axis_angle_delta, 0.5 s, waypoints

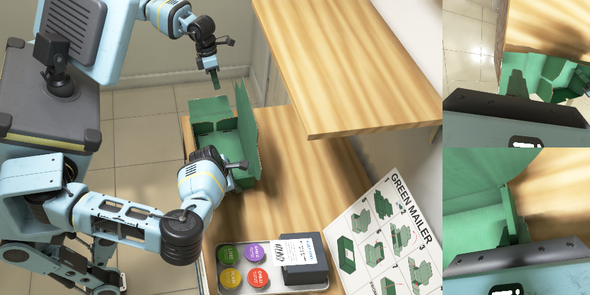R 550 -101 25, 49 14 -86, 3 -99 -15, 9. L 550 262 133, 20 -27 -94, -6 -96 26, 0. Base. Camera 325 -985 1188, 13 67 -73, 98 -18 1

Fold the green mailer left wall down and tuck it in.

right position: 0.2 -0.3 0.0; rotation: 0.99 -0.13 0.00 4.5; gripper: 0.0
left position: 0.0 4.8 -4.5; rotation: -0.93 0.25 -0.28 7.2; gripper: 0.0
base: 0.0 0.0 0.0
